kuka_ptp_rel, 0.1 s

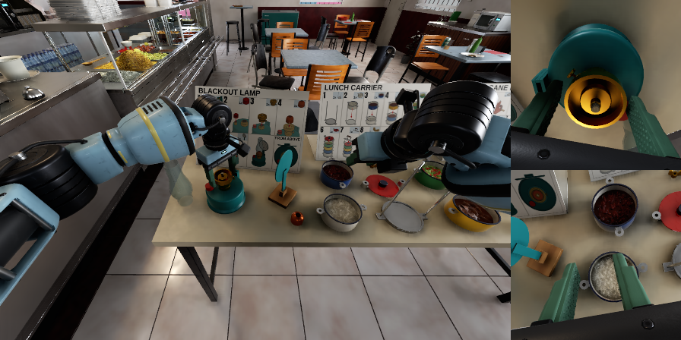R joints 88 51 -50 126 -123 100 58, 511 -248 1075, 57 0 -82, 1 -100 1, 37. L joints 104 18 -82 70 -99 93 -80, 586 100 949, 0 0 -100, -74 68 0, 69. Torso joints 449. Base. Head 0 43. Camera 171 0 1368, 73 0 -69, 0 -100 0

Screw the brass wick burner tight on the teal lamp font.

L: PTP_REL {A1 -0.30, A2 -0.10, A3 0.49, A4 -0.10, A5 -0.39, A6 0.34, A7 12.79}
